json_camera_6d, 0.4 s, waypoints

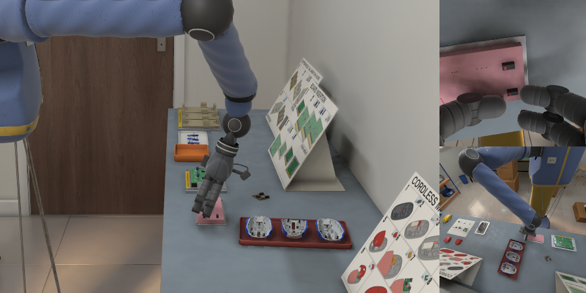R -49 180 2002, -35 91 20, -11 17 -98, 13, tips 0 -19 158, 15 17 160, -15 17 160. Base. Camera 1554, 2 -96 -29
{"arm": {"position": [-0.049, 0.180, 2.002], "rotation": [0.928, 0.370, -0.043, -0.112, 0.169, -0.979], "gripper": 0.013, "thumb": [0.000, -0.019, 0.158], "index": [0.015, 0.017, 0.160], "middle": [-0.015, 0.017, 0.160]}, "base": [0.000, 0.000, 0.000]}

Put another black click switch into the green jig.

{"arm": {"position": [-0.048, 0.185, 2.003], "rotation": [0.926, 0.373, -0.050, -0.121, 0.169, -0.978], "gripper": 0.013, "thumb": [0.000, -0.019, 0.158], "index": [0.015, 0.017, 0.160], "middle": [-0.015, 0.016, 0.160]}, "base": [0.000, 0.000, 0.000]}
